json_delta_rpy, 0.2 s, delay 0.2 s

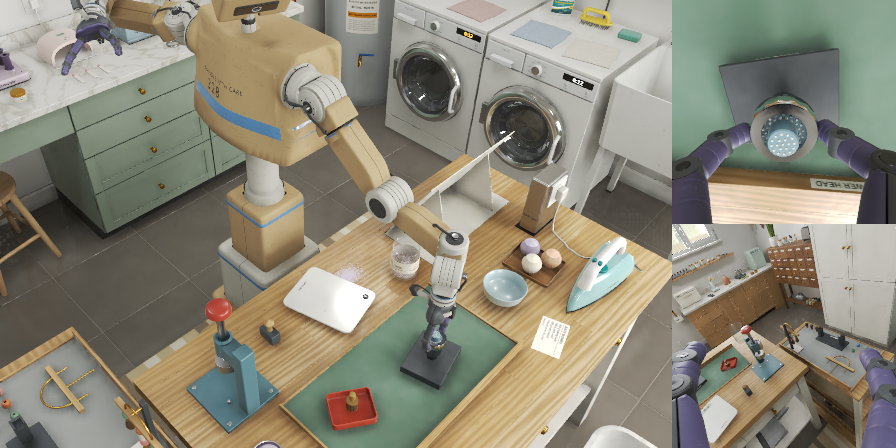R 359 -183 619, 56 79 -27, 71 -62 -33, 126, tips 0 -74 146, 0 74 147. L 73 736 109, 0 0 -100, -99 -14 0, 51, tips 0 34 146, 0 -34 146. Base. Camera 971 1247 1392, -53 -51 -67, -70 71 2

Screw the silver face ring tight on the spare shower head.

{"left": {"position": {"x": 0.5, "y": 0.1, "z": 0.8}, "rotation": {"roll": -0.3, "pitch": 0.2, "yaw": -23.5}, "grip": 0.29, "index": {"index_x": 0.0, "index_y": -1.4, "index_z": 1.0}}}
